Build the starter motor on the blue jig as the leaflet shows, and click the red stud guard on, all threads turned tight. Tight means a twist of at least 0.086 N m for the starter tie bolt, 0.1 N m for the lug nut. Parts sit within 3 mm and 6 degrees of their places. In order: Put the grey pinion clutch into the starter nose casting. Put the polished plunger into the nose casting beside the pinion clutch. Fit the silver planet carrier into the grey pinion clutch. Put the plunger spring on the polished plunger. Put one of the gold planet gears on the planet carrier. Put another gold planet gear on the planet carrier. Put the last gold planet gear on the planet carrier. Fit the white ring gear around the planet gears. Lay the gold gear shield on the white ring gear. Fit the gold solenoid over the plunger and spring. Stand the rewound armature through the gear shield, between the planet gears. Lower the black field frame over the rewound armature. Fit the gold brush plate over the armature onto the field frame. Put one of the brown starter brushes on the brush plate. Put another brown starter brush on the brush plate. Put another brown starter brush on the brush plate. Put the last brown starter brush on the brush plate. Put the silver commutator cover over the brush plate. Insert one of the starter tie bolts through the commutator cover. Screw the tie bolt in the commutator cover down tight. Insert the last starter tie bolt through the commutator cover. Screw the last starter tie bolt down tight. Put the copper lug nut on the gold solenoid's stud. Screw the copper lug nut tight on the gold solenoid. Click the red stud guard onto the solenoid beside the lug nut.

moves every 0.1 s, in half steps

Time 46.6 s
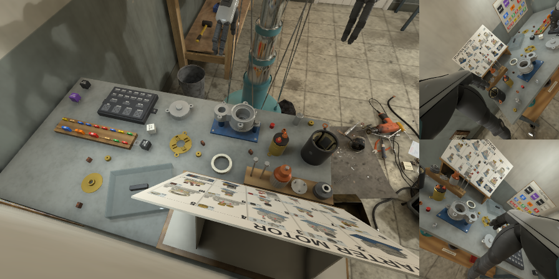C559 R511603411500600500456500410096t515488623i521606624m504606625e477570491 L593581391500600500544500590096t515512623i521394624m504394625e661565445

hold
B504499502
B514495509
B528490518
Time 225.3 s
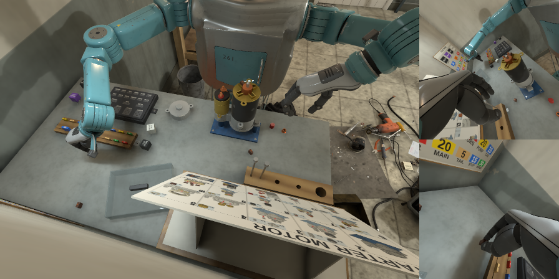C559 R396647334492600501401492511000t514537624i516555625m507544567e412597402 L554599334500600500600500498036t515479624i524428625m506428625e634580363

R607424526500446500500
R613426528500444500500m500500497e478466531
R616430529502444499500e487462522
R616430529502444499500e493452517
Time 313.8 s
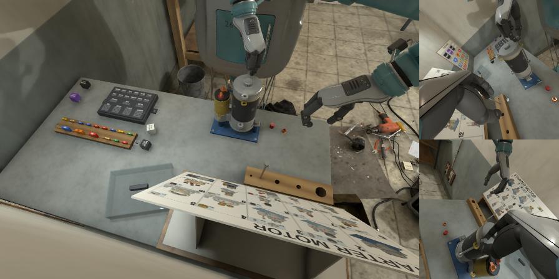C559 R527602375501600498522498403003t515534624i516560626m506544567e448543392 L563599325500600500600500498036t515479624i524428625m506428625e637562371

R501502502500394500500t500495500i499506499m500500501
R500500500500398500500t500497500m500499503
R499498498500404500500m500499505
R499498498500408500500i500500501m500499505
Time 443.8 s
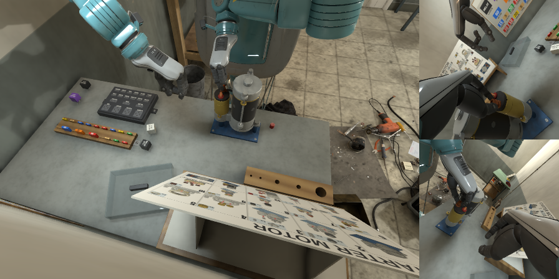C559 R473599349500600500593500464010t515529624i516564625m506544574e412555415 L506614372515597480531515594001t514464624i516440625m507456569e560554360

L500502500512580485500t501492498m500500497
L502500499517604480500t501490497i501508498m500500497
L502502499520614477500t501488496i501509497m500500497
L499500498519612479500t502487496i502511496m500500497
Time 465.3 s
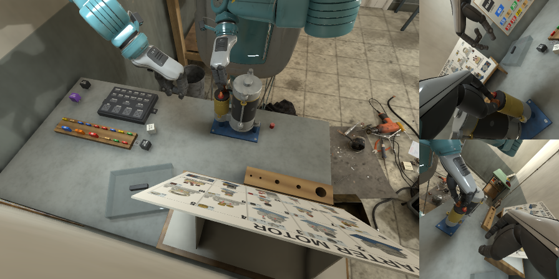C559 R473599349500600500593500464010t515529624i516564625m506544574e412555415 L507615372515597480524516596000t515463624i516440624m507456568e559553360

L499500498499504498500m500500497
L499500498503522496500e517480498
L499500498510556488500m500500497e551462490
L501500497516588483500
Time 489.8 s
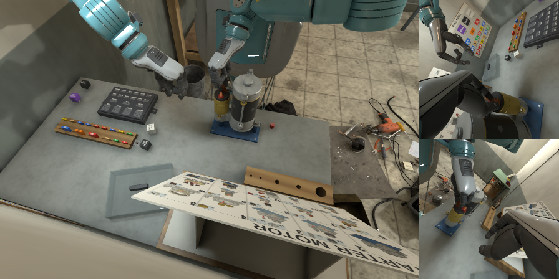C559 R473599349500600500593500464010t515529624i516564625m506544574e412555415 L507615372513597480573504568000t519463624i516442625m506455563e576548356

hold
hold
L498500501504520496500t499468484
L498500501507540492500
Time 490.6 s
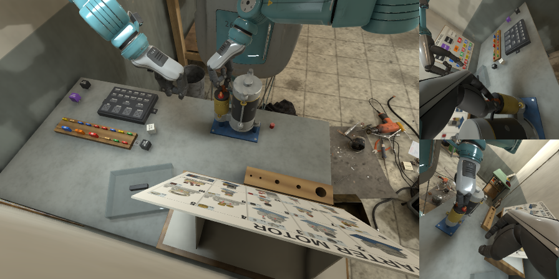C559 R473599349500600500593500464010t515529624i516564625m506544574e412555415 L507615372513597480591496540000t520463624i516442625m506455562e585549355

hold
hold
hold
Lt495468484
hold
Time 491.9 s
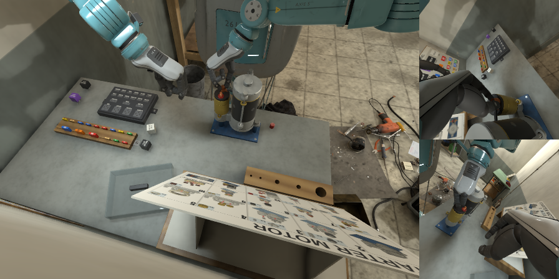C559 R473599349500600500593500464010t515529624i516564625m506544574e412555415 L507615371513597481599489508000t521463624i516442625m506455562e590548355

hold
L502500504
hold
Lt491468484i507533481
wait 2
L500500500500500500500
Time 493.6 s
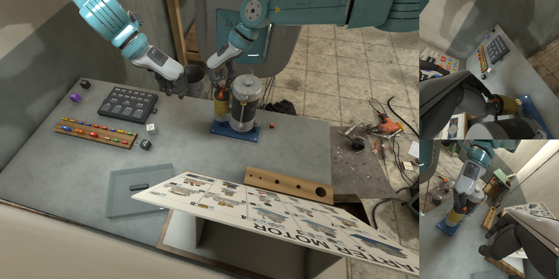C559 R473599349500600500593500464010t515529624i516564625m506544574e412555415 L507615372513597481599489508005t521467624i516438625m506455562e590548355

Lt495504500i499495500m500501504
Li499497500m500501508
Lt497501500i499500500m500500505
L500500500t498500500i500501500m500500503
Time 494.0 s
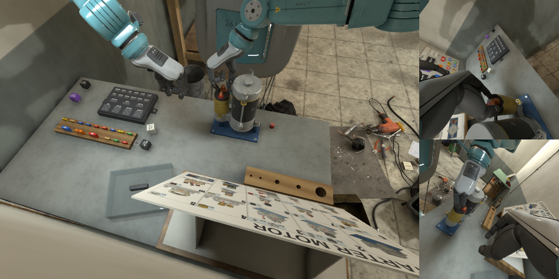C559 R473599349500600500593500464010t515529624i516564625m506544574e412555415 L507615372513597481599489508010t516471624i515435625m507456569e591548355

L501500502m500500502
L501502502502500499500m500500502
Lm500500502
L500500500m500500502
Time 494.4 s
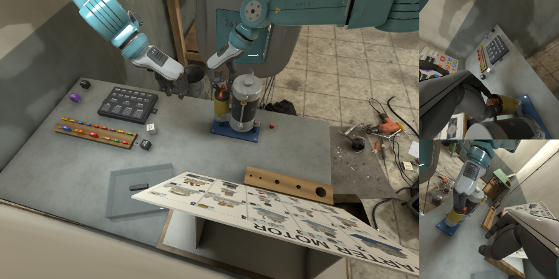C559 R473599349500600500593500464010t515529624i516564625m506544574e412555415 L507615372513597482599488508009t515471624i515435625m507457572e591549355

Lm500500502
Lm500500502
Lm500500502
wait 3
L500498500
L500486500
L500468504t500503500i500498500
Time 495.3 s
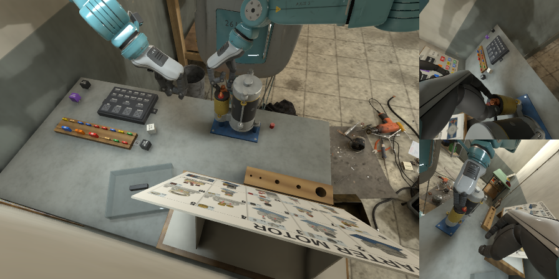C559 R473599349500600500593500464010t515529624i516564625m506544574e412555415 L507614372513597482599488508009t515471624i515435625m507457574e591548355

L505446524501504502500t500506500i500495500
L515428548504510503500i500495500
L530414568504514504500
L547408570506516504500e550452524
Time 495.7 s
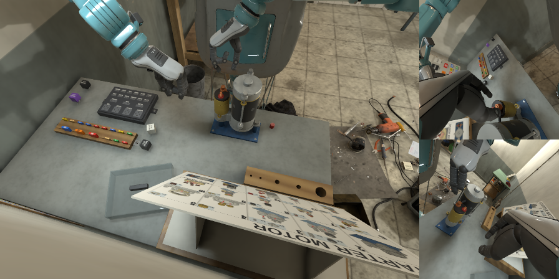C559 R473599349500600500593500464010t515529624i516564625m506544574e412555415 L510600380510598483600490502017t515476624i515430625m507457574e595541358

L569412543506516504500e583468527
L588424505506518504500e619500527
L600456458509518504500e635544528
L602496428509518504500e633574532
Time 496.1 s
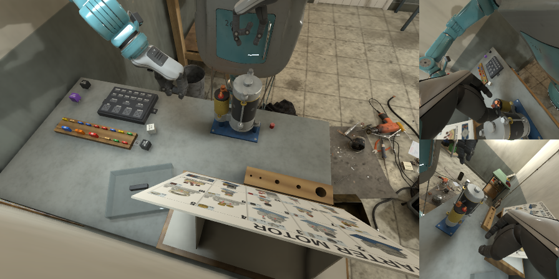C559 R473599350500600500593500464010t515529624i516564625m506544574e412555415 L526585383505599486599494489018t515476624i515430625m507457574e616540364

L597538422508516503500
L588570431508516503500
L574596447508516503500
L562614462505518502500
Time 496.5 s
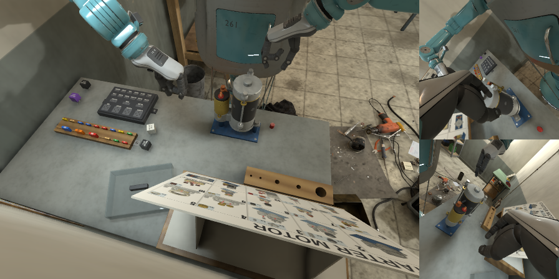C559 R473599349500600500593500464010t515529624i516564625m506544574e412555415 L542595370500600491598498479018t515476624i515430625m507457574e637558371

L548624476505518502500
L539628485507516501500e524550521
L529632492507516501500e510544511
L521632494505516502500e496546500
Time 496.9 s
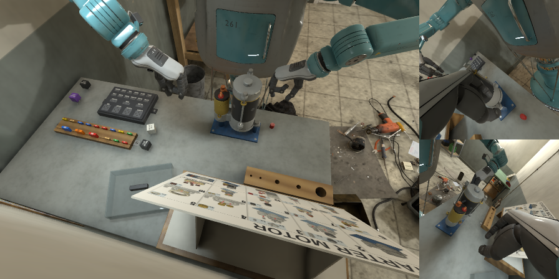C559 R473599349500600500593500464010t515529624i516564625m506544574e412555415 L552620366498600497594501467018t515476624i515430625m507457574e643570376

L512620496505516502500e490544494
L508602498505514502500
L504576498503510501500
L502554499503506501500
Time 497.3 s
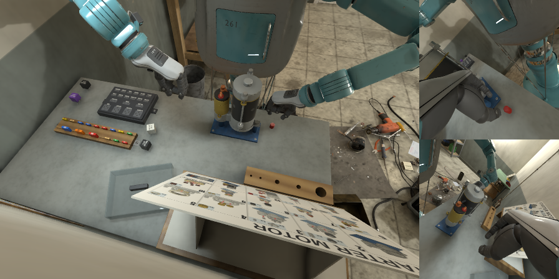C559 R473599349500600500593500464010t515529624i516564625m506544574e412555415 L554644365496600501590504457018t515476624i515430625m507457574e640578375

L500526500
L500508500
hold
hold
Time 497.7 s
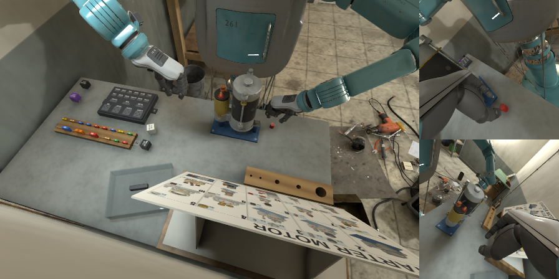C559 R473599349500600500593500464010t515529624i516564625m506544574e412555415 L554649365496600502589505456018t515476624i515430625m507457574e640580374

L500508500
L498516501
L499526503
L499532503497500499500t500498500i500501500
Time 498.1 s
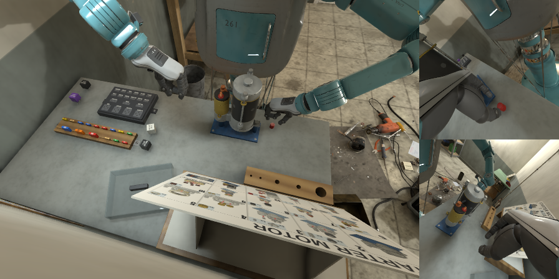C559 R473599349500600500593500464010t515529624i516564625m506544574e412555415 L554652365496600502589504456018t515476624i515430625m507457574e639581374

L500536500t500499500
L500534500
L500528500
L500520500
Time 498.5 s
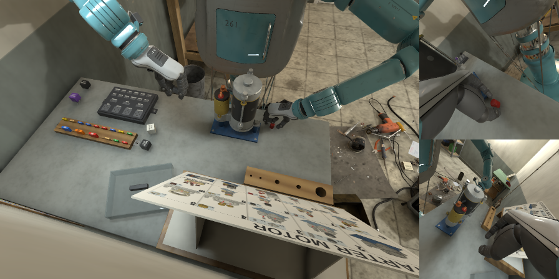C559 R473599349500600500593500464010t515529624i516564625m506544574e412555415 L554660365496600501590504456016t515475624i515431625m507457574e638584374

L500510500
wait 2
Lt500497500i500503500
Lt500495500i500505500
Li500505500
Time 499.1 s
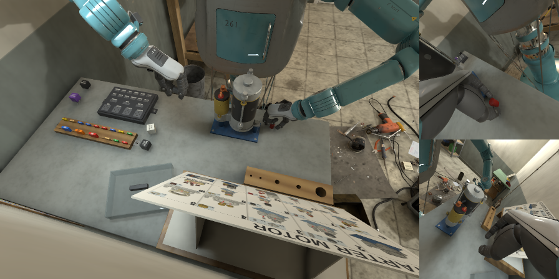C559 R473599349500600500593500464010t515529624i516564625m506544574e412555415 L554660365496600501590504456013t516473624i515433625m507457574e638585374

Lt500495500i500505500
Lt499496500i500505500
Lt499496500i500505500
Lt500496500i501505500
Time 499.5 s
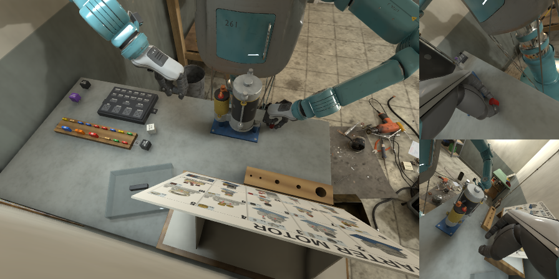C559 R473599349500600500593500464010t515529624i516564625m506544574e412555415 L554660365496600501590504456006t515468624i515438626m507457574e638585374

Lt500499500i500502500
Lt501493498i501507498m500500499
Lt501486495i502514495m500500497
L500498500t502482493i503518492
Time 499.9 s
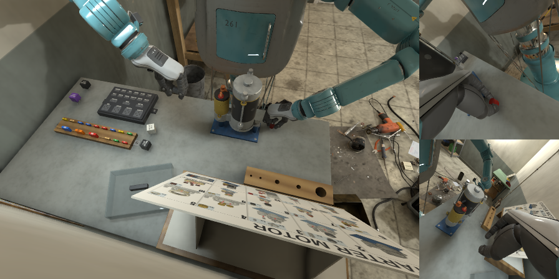C559 R473599349500600500593500464010t515529624i516564625m506544574e412555415 L554660365496600501590504456003t515466624i516441626m507457573e638585374

L500482500m500500497
L500460500500502500500t502482494i503518493m500500497e505478497
L498428501500508500500m500500497e507466496
L495402498500512500500m500500497e507460496
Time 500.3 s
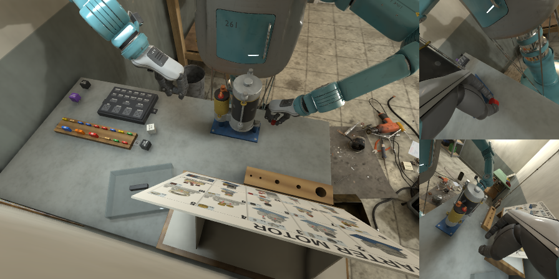C559 R473599349500600500593500464010t515529624i516564625m506544574e412555415 L554655366497600501589504455002t515466624i516441625m507456570e639581373

L488380499500516500500e501456493
L484368499502516499500m500500497e490454485
L475362499502518499500e479454477
L468364498502518499500m500500497e469452471
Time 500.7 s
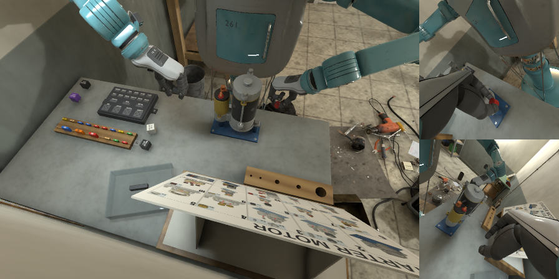C559 R473599349500600500593500464010t515529624i516564625m506544574e412555415 L551626365497600501583503444002t515466624i516441625m507456566e637572371

L457368499500518500500e455450464
L445372498500518500500e439446459
L430382499503518501500m500499498e421448455
L414394499503518501500e405450454
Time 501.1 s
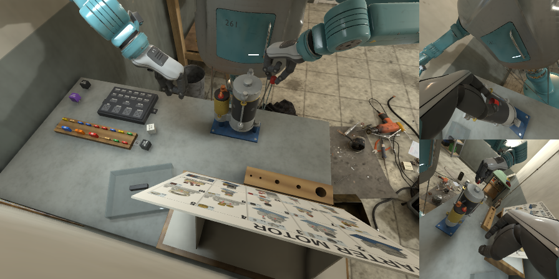C559 R473599349500600500593500464010t515529624i516564625m506544574e412555415 L542602365497600501576503435002t515466624i516441625m507456564e625561363

L394420498500516500500e385460455
L379450496500516500500e368468461
L378502499500518500500e371492471
L389552498498518501500e385520480
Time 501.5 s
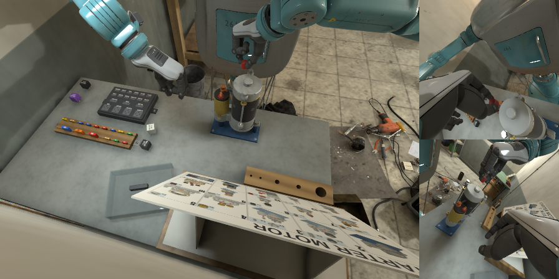C559 R473599349500600500593500464010t515529624i516564625m506544574e412555415 L517588365498600503565504424003t515466624i516441625m507455563e600554355

L420586498499514503500e419544487
L453594497499512503500e452548493
L479580499498510501500
L494558501498508501500
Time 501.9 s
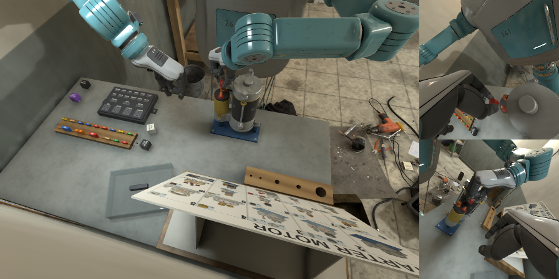C559 R473599349500600500593500464010t515529624i516564625m506544574e412555415 L505605365498600503558504419003t515466624i516441625m507455563e587563353

L498532501
hold
hold
hold
hold
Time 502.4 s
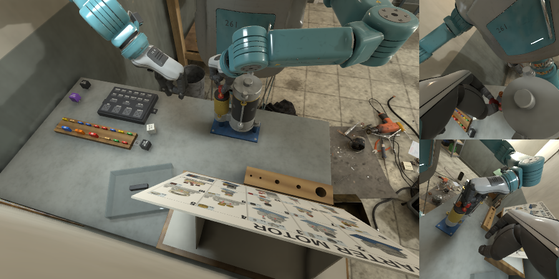C559 R473599349500600500593500464010t515529624i516564625m506544574e412555415 L505609365497600503556504418003t515466624i516441625m507455563e586565353

L500502500502500499500
L500504500
L498506501502500499500
L500508500
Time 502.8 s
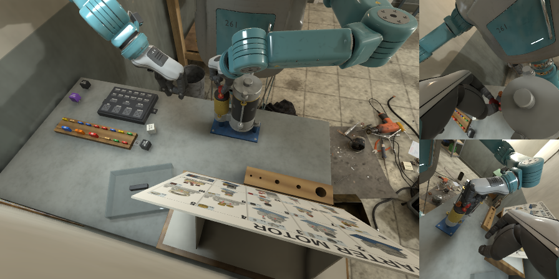C559 R473599349500600500593500464010t515529624i516564625m506544574e412555415 L505610365498600504556504418003t515466624i516441625m507455563e586566353

L500508500
L500506500
L500504500
L500506500
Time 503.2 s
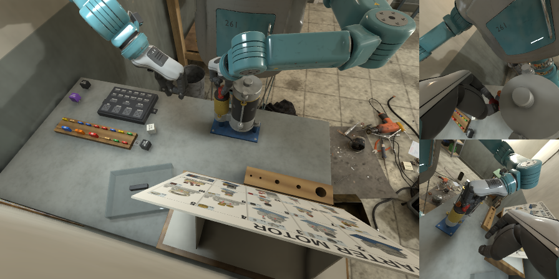C559 R473599349500600500593500464010t515529624i516564625m506544574e412555415 L505611365498600504556504418003t515466624i516441625m507455563e586566353

L500510500
L500512500
L500512500
L500510500
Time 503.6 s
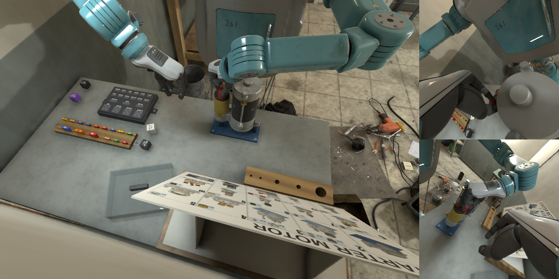C559 R473599349500600500593500464010t515529624i516564625m506544574e412555415 L505613365498600504557504418003t515466624i516441625m507455563e586568353

L500508500
hold
hold
L500504500t503478492i504522491
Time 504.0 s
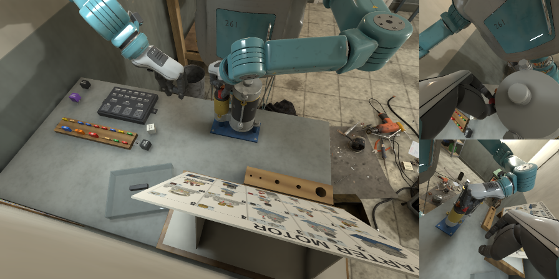C559 R473599349500600500593500464010t515529624i516564625m506544574e412555415 L505614365498600504557504418003t515466624i516441625m507455563e586568353

L500508500t505466484i507533483m500500501
L500512500t505461479i508537478
L500516500i507537477
L500516500t506461479m500500499
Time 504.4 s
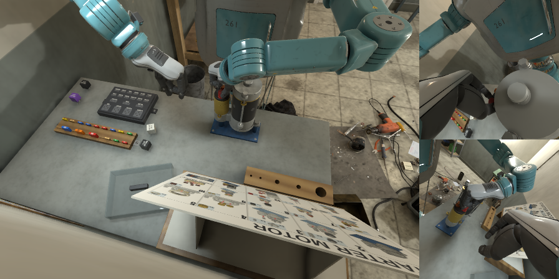C559 R473599350500600500593500464010t515529624i516564625m506544574e412555415 L505615365498600504557504418001t515465624i516442625m507455564e586569353

L500518500
hold
hold
L501518502
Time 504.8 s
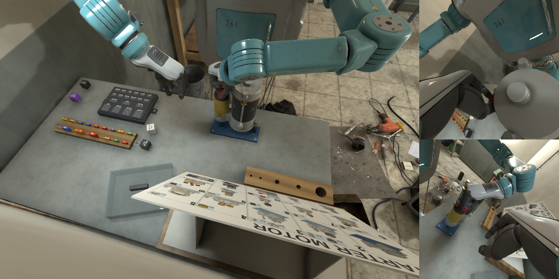C559 R473599350500600500593500464010t515529624i516564625m506544574e412555415 L505615365497600504557504418001t515465624i516442625m507455562e586569353

hold
hold
L501520502
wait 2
L500516500t505467484i506532483
L500510500t504473489i505526488
L500506500t502480493i503520492
L500500500t502483495i503517494
L500496500t502486496i503514495
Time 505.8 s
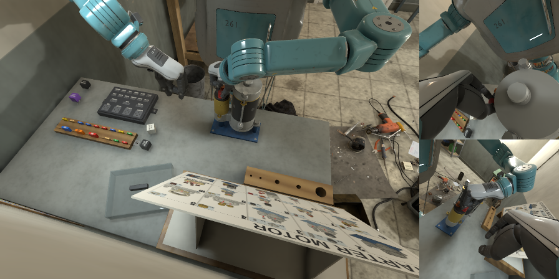C559 R473599349500600500593500464010t515529624i516564625m506544574e412555415 L505615365498600504557504418002t514466624i516442625m507455562e586569353

L500492500t502487496i502513496
L500488500t502488496i502512496
L500488500t501489497i501511496
L500490500t501490497i501511496
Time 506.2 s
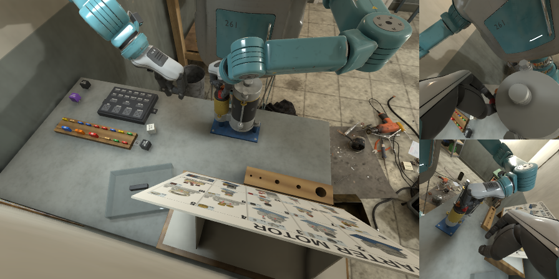C559 R473599349500600500593500464010t515529624i516564625m506544574e412555415 L505614365498600504556504418003t515466624i516441626m507455562e586568353

Lt501491497i501510496
Li502510497
hold
Li502509497
L501500502t501492498
hold
Li501509497
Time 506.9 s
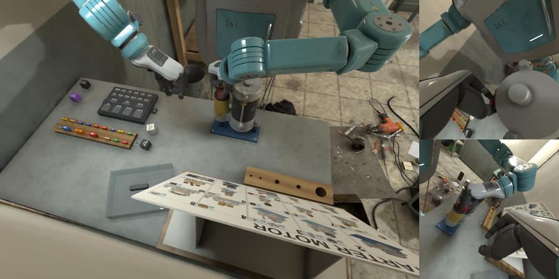C559 R473599349500600500593500464010t515529624i516564625m506544574e412555415 L505614365498600504557504418003t515467624i517441626m507455562e586569353

Lt501491497
L500500500
hold
hold
hold
L500500500
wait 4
Lt500495499i500505499
Lt500499500i500501500
Lt500501500i500499500
Lt500501500i500499500
Lt500502500i500498500
Lt500503500i500497500
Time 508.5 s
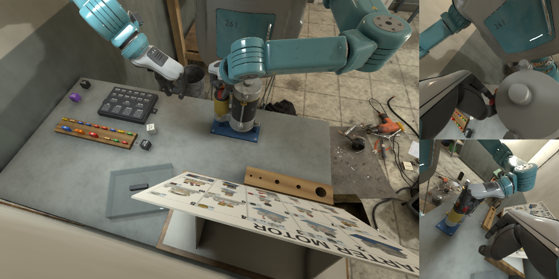C559 R473599349500600500593500464010t515529624i516564625m506544574e412555415 L505614365498600504556504418007t514469624i516438626m507455562e586569353

Lt501506500i500494500m500500502
Lt500504500m500501507
Lt500502500i499497500m499501509
Lm499501507
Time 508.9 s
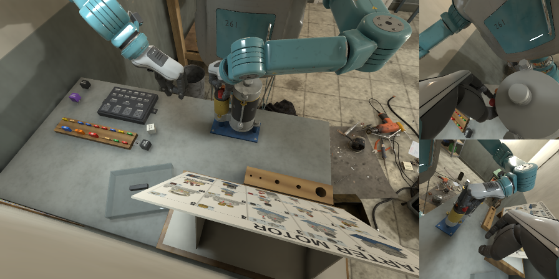C559 R473599349500600500593500464010t515529624i516564625m506544574e412555415 L505614365498600504556504418013t515473624i516433626m506457570e586569353

Lm499500505
Li500500499m500500502
Lm500500502
hold
L500490500t500504500i499495500
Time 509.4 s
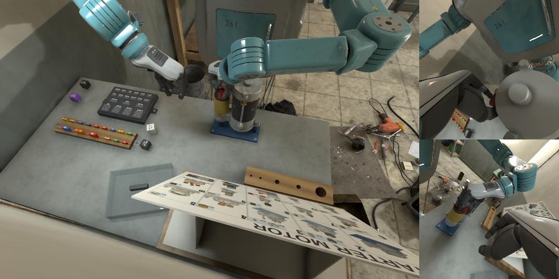C559 R473599349500600500593500464010t515529624i516564625m506544574e412555415 L505614365498600504556504418013t515473624i516433625m506457574e586569353

L500472500t500510500i499490500
L498454483500494500500t501512500i500488500
L494444449500482500500i500492500
L501438419500470500500t500504500
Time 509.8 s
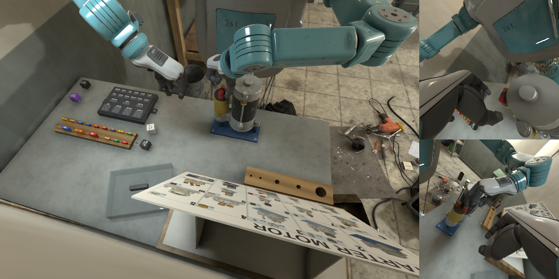C559 R473599349500600500593500464010t515529624i516564625m506544574e412555415 L504606360498600504561504421030t515484625i515422625m506457574e586565353

L522432406499462498500e521456503
L553430419499458498500
L590434452497458499500
L619448487497460499500
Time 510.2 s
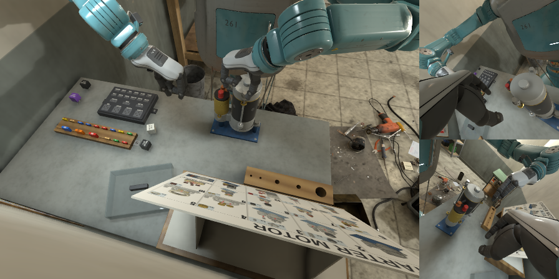C559 R473599349500600500593500464010t515529624i516564625m506544574e412555415 L517591345498600502583503444031t515486625i515421625m506457574e597557354

L630458508499460498500e648476539
L634470517501458497500
L633480515500458496500
L629492506500462496500
